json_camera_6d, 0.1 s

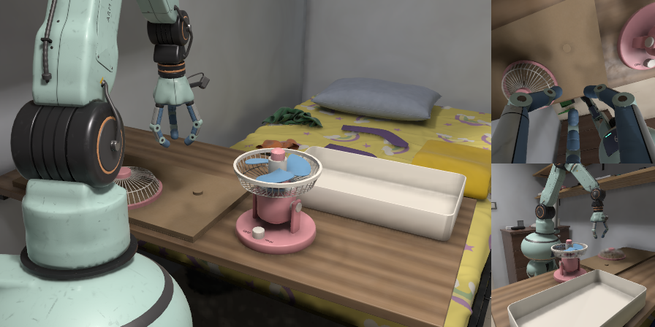R -160 -58 1197, 1 91 42, 25 40 -88, 39, tips 0 -27 146, 24 13 146, -24 14 146. Base. Camera 628, 0 -91 -41
{"arm": {"position": [-0.160, -0.058, 1.197], "rotation": [0.969, -0.106, 0.221, 0.245, 0.401, -0.882], "gripper": 0.039, "thumb": [0.000, -0.027, 0.146], "index": [0.024, 0.013, 0.146], "middle": [-0.024, 0.014, 0.146]}, "base": [0.000, 0.000, 0.000]}

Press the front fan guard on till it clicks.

{"arm": {"position": [-0.204, -0.048, 1.223], "rotation": [0.950, -0.129, 0.284, 0.312, 0.400, -0.862], "gripper": 0.040, "thumb": [0.000, -0.027, 0.146], "index": [0.024, 0.013, 0.146], "middle": [-0.024, 0.015, 0.146]}, "base": [0.000, 0.000, 0.000]}
